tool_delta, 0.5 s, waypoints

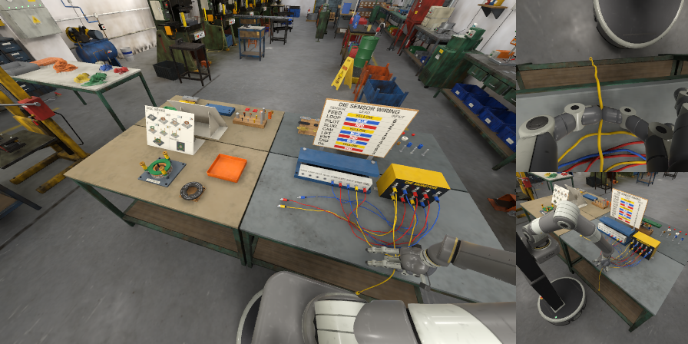R 612 867 199, -12 99 6, -91 -13 39, 0, tips 0 -12 157, 30 111 168, 0 8 160, -30 109 169. Base. Camera 888, 0 74 67, 100 0 0

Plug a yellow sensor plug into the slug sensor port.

R489512481500499504500t500507496i500487507m500489494r500489507 B500500500
